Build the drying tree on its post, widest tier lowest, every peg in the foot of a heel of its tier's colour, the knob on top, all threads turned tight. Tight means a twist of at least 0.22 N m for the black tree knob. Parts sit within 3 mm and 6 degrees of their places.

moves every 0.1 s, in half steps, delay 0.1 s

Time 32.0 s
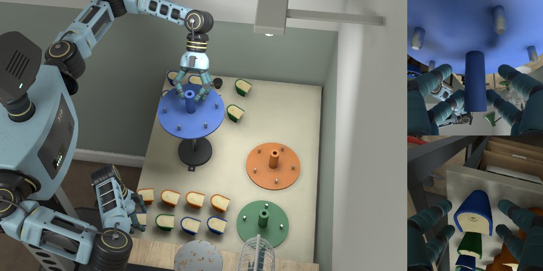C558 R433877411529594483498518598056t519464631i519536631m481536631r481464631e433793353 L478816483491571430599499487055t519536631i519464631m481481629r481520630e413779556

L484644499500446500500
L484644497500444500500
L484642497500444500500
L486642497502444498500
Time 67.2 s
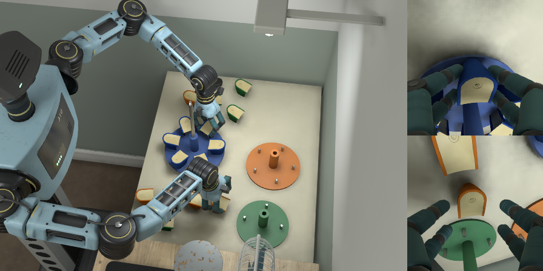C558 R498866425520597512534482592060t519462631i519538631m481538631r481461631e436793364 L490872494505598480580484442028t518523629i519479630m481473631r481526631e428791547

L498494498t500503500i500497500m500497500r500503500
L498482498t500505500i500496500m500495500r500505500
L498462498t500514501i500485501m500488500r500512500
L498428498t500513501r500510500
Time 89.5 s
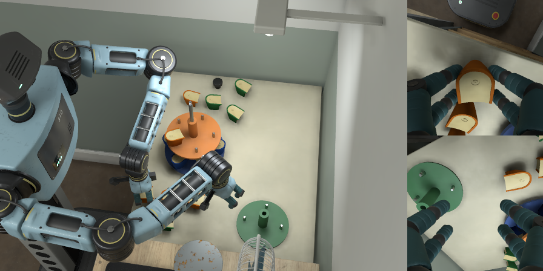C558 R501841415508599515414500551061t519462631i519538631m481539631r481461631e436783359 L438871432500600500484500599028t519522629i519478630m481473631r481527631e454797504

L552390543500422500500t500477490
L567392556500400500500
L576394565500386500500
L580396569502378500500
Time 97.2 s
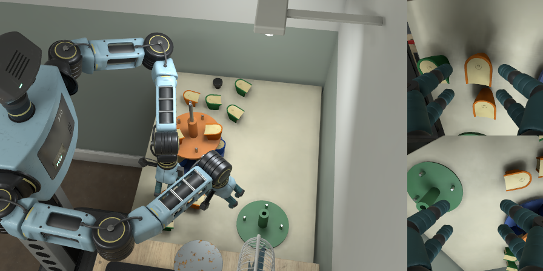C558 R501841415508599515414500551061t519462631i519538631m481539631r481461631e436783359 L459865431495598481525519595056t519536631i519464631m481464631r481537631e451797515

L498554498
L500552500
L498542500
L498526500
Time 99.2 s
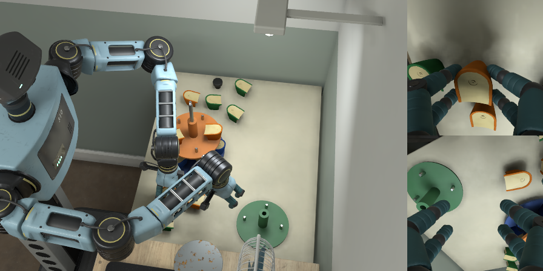C558 R501841415508599515414500551061t519462631i519538631m481539631r481461631e436783359 L458869431495598481526519595023t519518630i519480630m481473631r481527631e450799514

L475364587500520500500t500477489i500536479m500544475
L470360610500526502500
L469360624500528502500m500545474r500456475
L470366631502530502500
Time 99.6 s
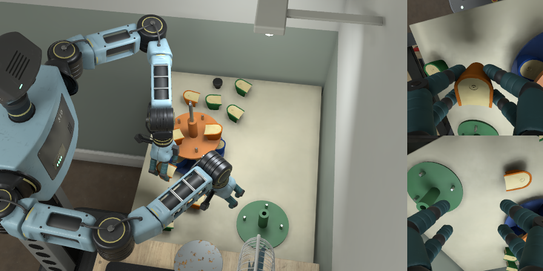C558 R501841415508599515414500551061t519462631i519538631m481539631r481461631e436783359 L455846447494598481538520591019t520517629i519481629m481474631r481526631e444787532

L478378635502532502500
L500410638502534502500
L526446644502536502500t499479490m500544475r500457476
L552486647502538502500
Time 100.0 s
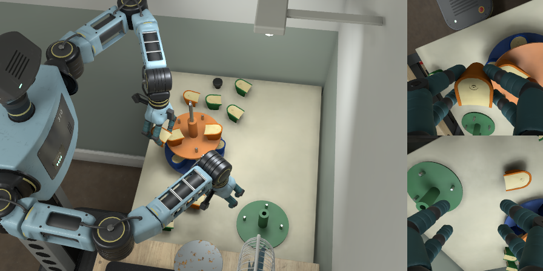C558 R501841415508599515414500551061t519462631i519538631m481539631r481461631e436783359 L453831465491598483550520584019t520517629i519481629m481474631r481526631e433781544

L566512644502538500500
L563524622502532500500
L549522593502524500500r500456475
L529514556
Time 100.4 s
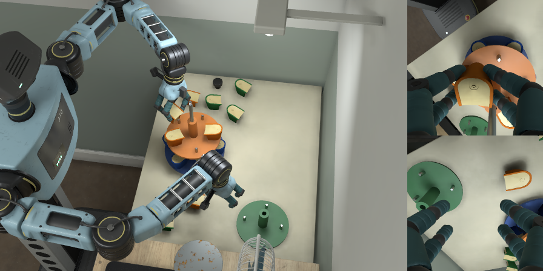C558 R501841416508599515414500551061t519462631i519538631m481539631r481461631e436783359 L463832486487598485565520573019t520517629i519481629m481474631r481526631e421781553

L514508529
hold
Lt499484494i501529486m501538481r501462482
Lt499487496i501524489m501534485r501466485
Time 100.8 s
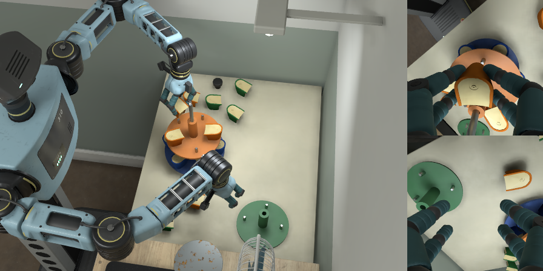C558 R501841415509599515414500551061t519462631i519538631m481539631r481461631e436783359 L465833491486598486568520570019t520517629i519481629m481474631r481526631e419781554

Li501525489m501534485r501466485
L496500498502500498500i501524489m501534485r501466485
L494512498502502492500i501524490m501533485r501467486
L492526500505504484500
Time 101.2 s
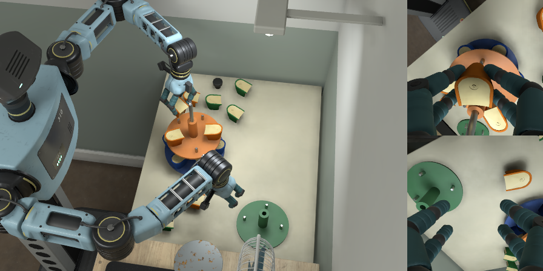C558 R501841416508599515414500551061t519462631i519538631m481539631r481461631e436783359 L466834492487598486568519571020t519517630i519481630m481474631r481527631e419781554

L490540499505506482500t499488495i501523490m501532486r501468486
L490546501505506482500t499488496i501522491m501532487r501469487
L492544500505504486500t499486494i501526488m501535484r501465484
L494536500t499483493i501529486m501538481r501462482
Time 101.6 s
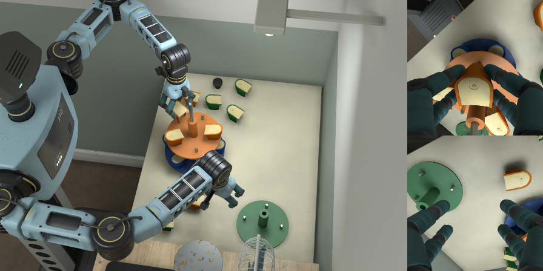C558 R501841415508599515414500551061t519462631i519538631m481539631r481461631e436783359 L465840492495599489572511569020t519518630i519481630m481474631r481527631e417782555

L496534498t499481492i501532483m501541478r501459479
L496534498t499484493i501529485m501538481r501462481
L498534498t499489496i501521491m501531487r501470488
L498532498i501521491m501530487r501471488
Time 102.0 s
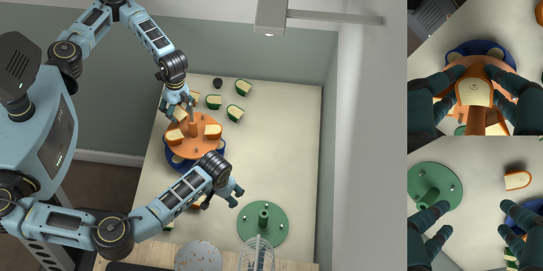C558 R501841415508599515414500551061t519462631i519538631m481539631r481461631e436783359 L465846492498600490572508569020t519518629i519481630m481474631r481527631e416783555

L498524500i501521491m501531487r501469487
Lt499488496i501522491m501531487r501468487
L496504500i501522490m501532486r501468486
Li501522490m501532486r501468486
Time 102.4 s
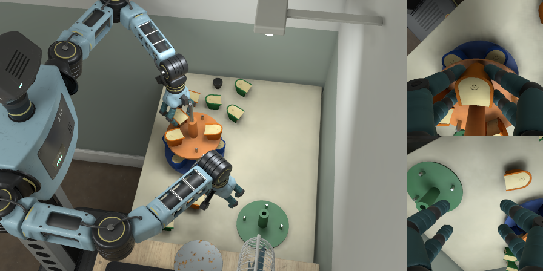C558 R501841416508599515414500551061t519462631i519538631m481539631r481461631e436783359 L465850492498600490572508569020t519518630i519481630m481474631r481527631e416784555

Li501522490m501532486r501468486
Li501522491m501532487r501468487
Li501522491m501532486r501468486
Li502522491m501532486r501468486
L498498496i502522491m501532486r501468486
Li502521491m502532486r502468486
Li502521491m502531486r502468486
Li502521491m502531486r502468486
Li502521491m502532486r502468486
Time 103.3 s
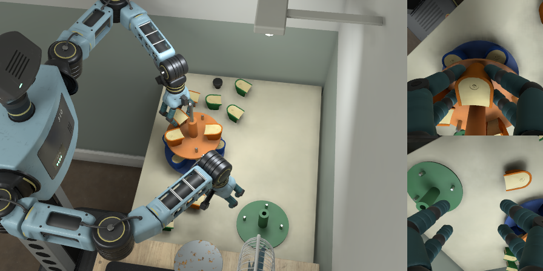C558 R501841416508599515414500551061t519462631i519538631m481539631r481461631e436783359 L465849492498600490572508569021t519518630i519481630m481474631r481527631e416784555

Li502522491m502532486r502468486
Li502522491m502532486r502468486
Li502522491m502532486r502468486
Lt499494498i501511496m501517495r501483495
Lt500499500i500499500m500499500r500499500
L498496498t500502500i500498500m500498500r500502500
Lt500504500i500496500m500496500r500504500
L498488498t500514500i500488500m500491500r500510500
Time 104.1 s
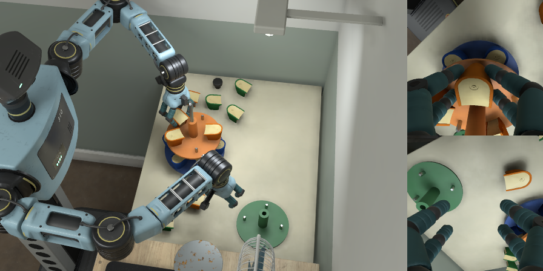C558 R501841416508599515414500551061t519462631i519538631m481539631r481461631e436783359 L465849492498600490572508569024t519520630i519479630m481471631r481529631e416784555

L498476498t500521501i500481501m500485500r500515500
L498456506500496500500t500515501i500485501m500490500r500509500
L501436518500492498500m500497500r500503500
L507432545500480496500i500497500r500498500
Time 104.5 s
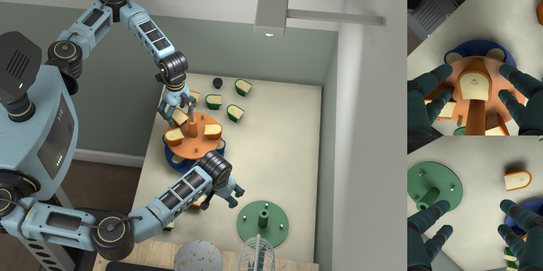C558 R501841415508599515414500551061t519462631i519538631m481539631r481461631e436783359 L465845492498600490572508569059t519538631i519463631m481460631r481540631e416783555

L513444579500466494500r500498500
L520472609500452492500
L525508626503446490500
L525546626503446488500
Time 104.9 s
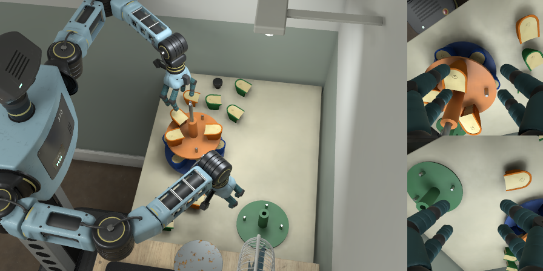C558 R501841416508599515414500551061t519462631i519538631m481539631r481461631e436783359 L468838507504599490555506583060t519538631i519462631m481461631r481539631e405780559

L523584616505450490500
L518608601505456490500
L515624591506460492500
L512614577506466492500
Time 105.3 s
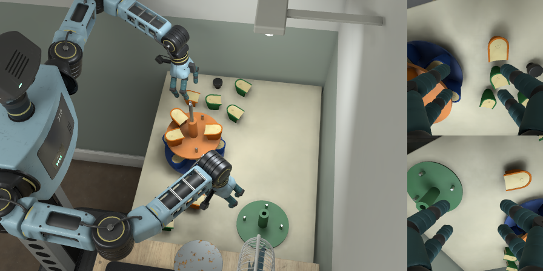C558 R501841416509599515414500551061t519462631i519538631m481539631r481461631e436783359 L471850522510599493535503594060t519538631i519462631m481461631r481539631e400779560

L509594561504474494500
L504562538502482496500
L501536520
L498514508502496498500
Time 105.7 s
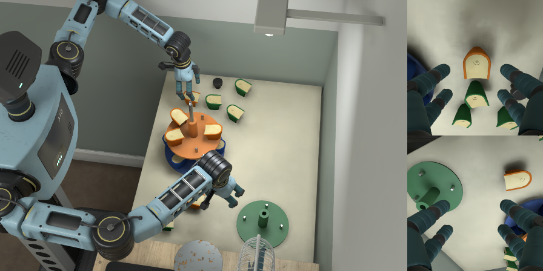C558 R501841416509599515414500551061t519462631i519538631m481539631r481461631e436783359 L473864532513599496522501598060t519538631i519462631m481461631r481539631e400780560

hold
L498500498
hold
hold
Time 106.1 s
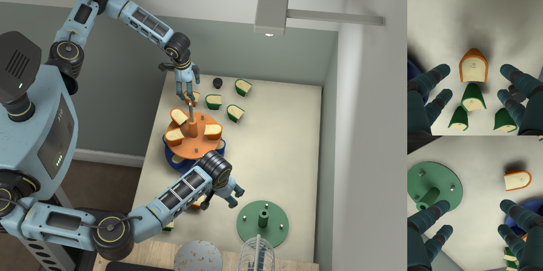C558 R501841415509599515414500551061t519462631i519538631m481539631r481461631e436783359 L473865532513599497521500598060t519538631i519462631m481461631r481539631e400780560

R486506499500498494500t500503500i500496500m500496500r500504500
R474516500503496486500t500509500i500486499m500486499r500514499
R448536503505494474500t500504500i500494500m500494500r500506500
R425556510512494463500t500499500i500501500m500501500r500499500
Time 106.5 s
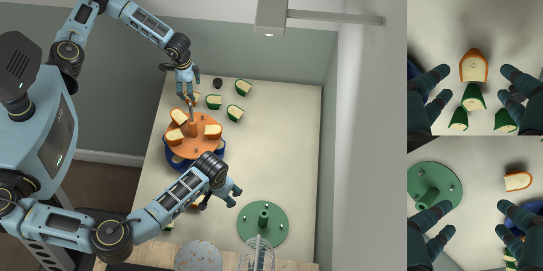C558 R499843416512598515413503550049t519467631i519532631m481532631r481468631e436783357 L473866532513599497521500598060t519538631i519462631m481461631r481539631e400780560

R409570523523500457500
R402574540532510458500i500505500
R402572558540524462500
R410566571542536468500
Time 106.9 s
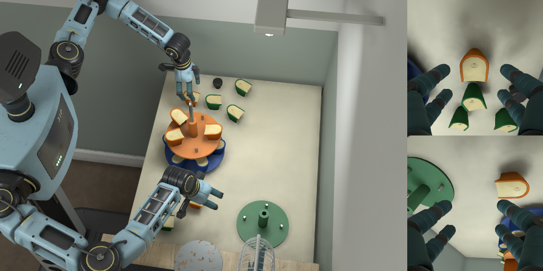C558 R487853419534591525417517552055t519464631i519535631m481535631r481465631e429788343 L473865532513599497521500598060t519538631i519462631m481461631r481539631e400780560

R428552566531550478500
R449536551517564489500
R474520531500576504500
R493508516489584517500
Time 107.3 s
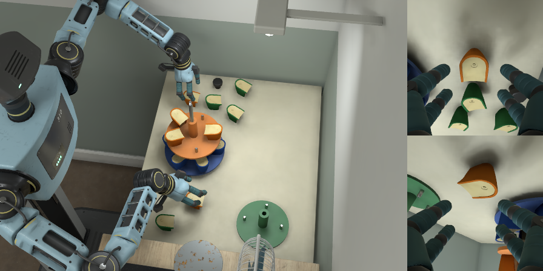C558 R477862429551583523439516578056t519464631i519536631m481536631r481464631e427802345 L473865532513599497521500598060t519538631i519462631m481461631r481539631e401780560

R504500504482590529500
R508496500482592537500e536506612
R506496496486592541500
R506498496489590543500
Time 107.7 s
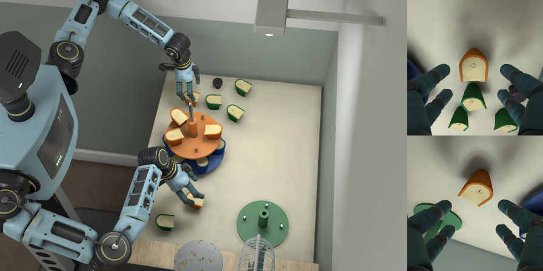C558 R478863429543590496474517595056t519464631i519536631m481536631r481464631e431805357 L473866532513599497521500598060t519538631i519462631m481461631r481539631e401780560

R504502496494582540500
R504510496498572536500
R502514496500554526500
R500518496501536516500
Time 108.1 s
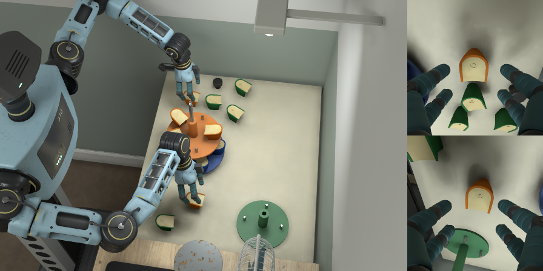C558 R478864429514597479516519597056t519464631i519536631m481536631r481464631e433805373 L473866532513599497521500598060t519538631i519462631m481461631r481539631e401780560

hold
hold
R498502498
hold
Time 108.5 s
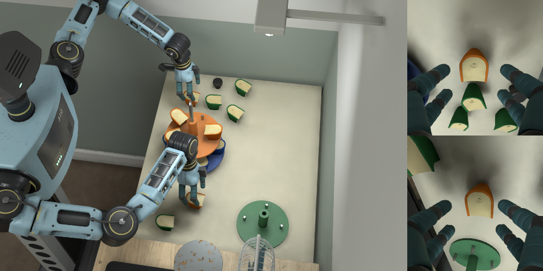C558 R478866428509597478523519595056t519464631i519536631m481536631r481464631e433806375 L473866532513599497521500598060t519538631i519462631m481461631r481539631e401780560

hold
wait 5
R498512498t500497500i500503500m500503500r500497500
R498526498
R498544498502500502500
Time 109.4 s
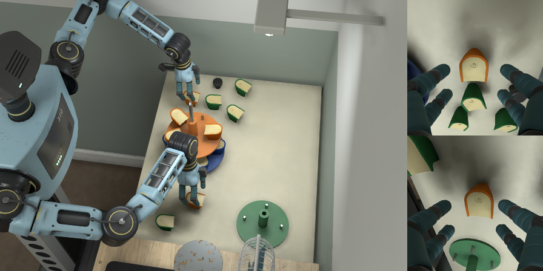C558 R479866428510597478523519595058t519462631i519537631m481537631r481463631e433806375 L473866532513599497521500598060t519538631i519462631m481461631r481539631e401780560

R498554498
R498552498
R498544498
R498526498
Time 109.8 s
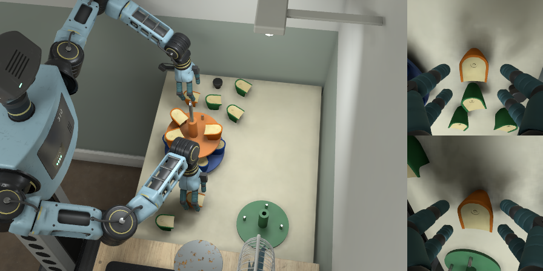C558 R479875428508597479523519595061t519461631i519538631m481539631r481462631e431809377 L473866532513599497521500598060t519538631i519462631m481461631r481539631e401780560

hold
R496504498
hold
hold
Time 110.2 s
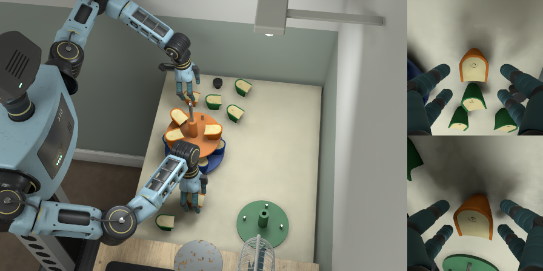C558 R479877428509597479523519595061t519461631i519538631m481539631r481462631e431810377 L473866532513599497521500598060t519538631i519462631m481461631r481539631e401780560

hold
Rt500512500i500488500m500488500r500512500
R498496498
Rt500512500i500488500m500488500r500512500
Rt500511500i500489500m500488500r500511500
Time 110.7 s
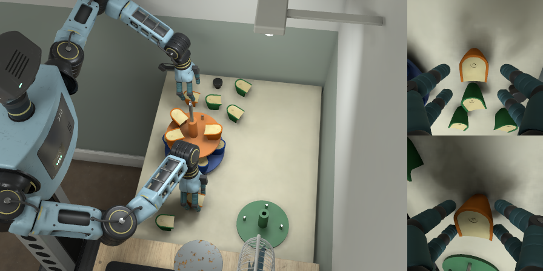C558 R479877428509597479523519595043t519471631i519530631m481530631r481470631e431810377 L473866532513599497521500598060t519538631i519462631m481461631r481539631e401780560

R498496500t500505499i500490498m500489498r500510498
R498494500t500513495i500477491m500474490r500526491
R498480500t500522490i500464481m500459479r500540480
R498462500500498498500t500525489i500462479m500456476r500543477
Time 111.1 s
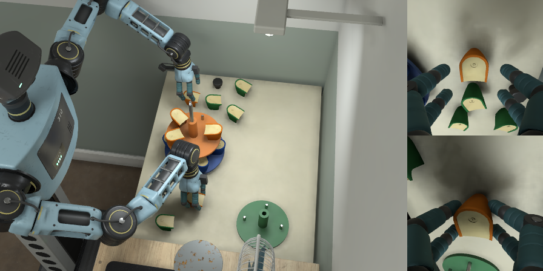C558 R479876428509597479523519595029t519477630i519522630m481527631r481473631e431810377 L473866532513599497521500598060t519538631i519462631m481461631r481539631e401780560

R498436506500488498500i500464480
R497414514500472500500
R498406532500442500500t500523490
R497408550500414500500
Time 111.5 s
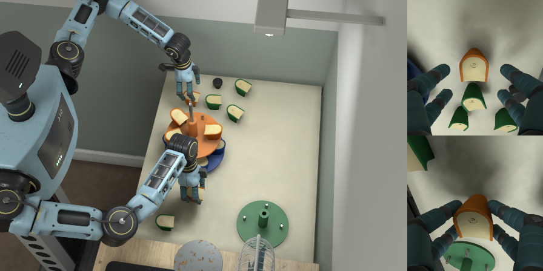C558 R479867430511597480515518597028t519478629i519522630m481527631r481474631e432807376 L473866532513599497521500598060t519538631i519462631m481461631r481539631e401780560

R498418564500392500500
R498424572498378500500
R500426574498372500500
R500428576500368500500
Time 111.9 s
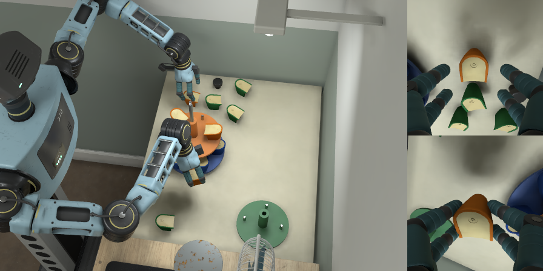C558 R479854440520597488461519590028t519478629i519522630m481527631r481474631e435800376 L473866532513599497521500598060t519538631i519462631m481461631r481539631e401780560

R500428576500366500500
R500428576502366500500
R502430574502370498500
R502434570502378498500
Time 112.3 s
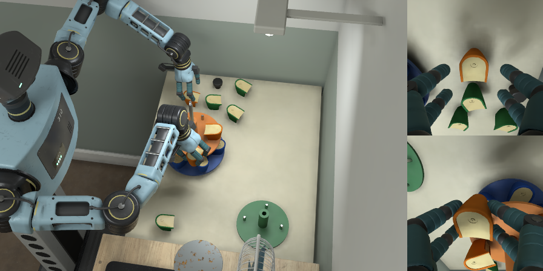C558 R479843452522597504412518543028t519478629i519522630m481527631r481474631e437793379 L473866532513599497521500598060t519538631i519462631m481461631r481539631e401780560

R501444558502400498500
R500458542500424498500
R499474524500454498500
hold
